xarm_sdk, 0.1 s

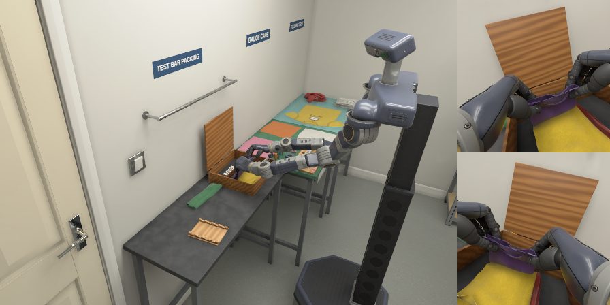R 660 -46 907, 44 47 -76, 86 1 50, 0, tips 15 38 126, 22 51 126, 4 52 126, -13 47 121, -28 49 109. L 659 50 907, 45 -47 -76, -86 -1 -50, 1, tips 15 -35 126, 21 -50 126, 4 -52 127, -13 -47 122, -27 -49 110. Base. Camera 0 1426 1831, 42 -77 -48, -88 -48 1
right.set_servo_cartesian([659.9, -46.0, 906.9, 146.5, -23.8, 105.5])
right.set_gripper_position(0)
right.move_thumb(14.8, 38.0, 125.6)
right.move_index(22.1, 50.8, 125.8)
right.move_middle(4.0, 52.2, 126.4)
right.move_ring(-12.8, 47.0, 121.5)
right.move_little(-27.7, 49.0, 109.2)
left.set_servo_cartesian([659.0, 50.1, 907.4, -146.6, -24.0, -104.5])
left.set_gripper_position(10)
left.move_thumb(14.8, -35.2, 126.0)
left.move_index(20.9, -50.4, 125.6)
left.move_middle(4.1, -52.2, 127.1)
left.move_ring(-12.7, -47.2, 122.1)
left.move_little(-27.5, -49.0, 109.6)
base.move(0.0, 0.0, 0.0)

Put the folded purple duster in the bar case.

right.set_servo_cartesian([643.1, -45.7, 887.9, 146.0, -23.7, 105.7])
right.move_thumb(17.7, 63.0, 115.5)
right.move_index(20.1, 38.4, 121.0)
right.move_middle(4.8, 44.6, 122.9)
right.move_ring(-12.7, 47.8, 121.4)
right.move_little(-27.6, 49.4, 109.1)
left.set_servo_cartesian([642.2, 50.5, 887.7, -146.1, -23.9, -104.6])
left.set_gripper_position(0)
left.move_thumb(17.1, -63.3, 115.1)
left.move_index(19.6, -37.2, 120.9)
left.move_middle(4.7, -43.5, 122.8)
left.move_ring(-12.6, -47.3, 122.0)
left.move_little(-27.4, -49.4, 109.6)
base.move(-0.1, 0.0, 0.0)
